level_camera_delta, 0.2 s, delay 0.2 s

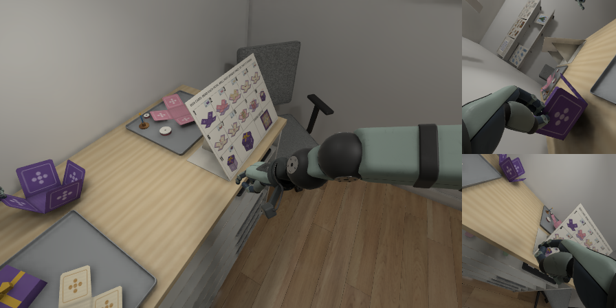R 61 457 309, 0 100 0, -62 0 79, 0, tips 28 66 79, 25 92 102, 5 34 54, -8 31 49. L -602 487 318, 23 87 44, -54 49 -68, 0, tips 12 -33 104, 19 -43 104, 5 -41 105, -8 -36 47. Base. Camera 610, 0 72 70, 100 0 0

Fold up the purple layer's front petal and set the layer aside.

R500500501t500500500i500500500m500499500r500500501 L506531507488497506501t500492497i499504498m499505497r500500500 B500500500
